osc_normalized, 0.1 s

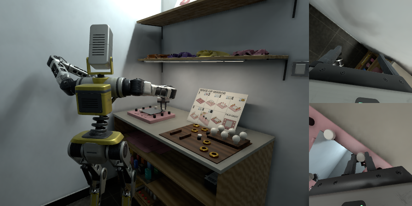R 609 -335 66, 29 2 -96, 9 -100 1, 26. L 394 286 168, 12 32 -94, 94 -34 0, 110. Base. Camera -1018 -482 493, 96 14 -22, 14 -99 -1

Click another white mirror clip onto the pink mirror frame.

[0.000, 0.000, -0.012, 0.000, 0.000, 0.000, 1.00, 0.000, 0.000, 0.000, 0.000, 0.000, 0.000, -1.00, 0.000, 0.000, 0.000]
